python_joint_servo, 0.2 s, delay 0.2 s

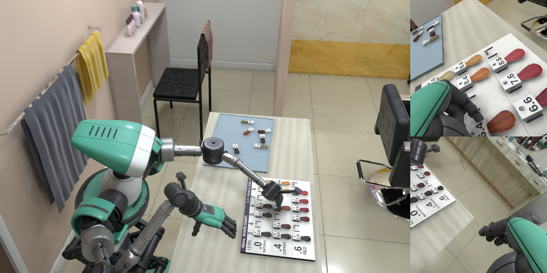R joints 123 55 -62 99 -86 97 -155, 502 -206 1171, 1 1 -100, 92 38 1, 96, tips 15 -12 123, 21 106 124, 4 106 125, -13 107 122, -28 104 102. L joints 102 23 -90 59 56 -108 133, 672 245 868, 18 2 -98, 16 -99 0, 11, tips 15 -29 124, 15 -64 125, 6 -45 63, -10 -42 56, -22 -41 51. Torso joints 160. Base. Camera 735 -1010 2191, -24 76 -61, 96 28 -2
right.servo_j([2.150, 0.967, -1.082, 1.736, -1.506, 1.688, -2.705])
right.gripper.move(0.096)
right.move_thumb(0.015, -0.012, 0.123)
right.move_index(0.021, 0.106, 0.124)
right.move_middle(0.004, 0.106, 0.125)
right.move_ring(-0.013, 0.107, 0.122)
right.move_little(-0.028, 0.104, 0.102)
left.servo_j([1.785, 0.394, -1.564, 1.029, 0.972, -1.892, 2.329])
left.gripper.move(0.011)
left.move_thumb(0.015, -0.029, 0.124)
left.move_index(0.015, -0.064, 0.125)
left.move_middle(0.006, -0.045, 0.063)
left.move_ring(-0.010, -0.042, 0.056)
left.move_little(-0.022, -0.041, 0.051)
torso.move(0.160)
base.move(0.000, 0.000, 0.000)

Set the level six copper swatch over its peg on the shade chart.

right.servo_j([2.150, 0.965, -1.082, 1.736, -1.506, 1.689, -2.704])
left.servo_j([1.784, 0.407, -1.563, 1.042, 0.971, -1.890, 2.329])
left.gripper.move(0.000)
left.move_thumb(0.016, -0.038, 0.122)
left.move_index(0.016, -0.055, 0.123)
left.move_little(-0.021, -0.041, 0.051)
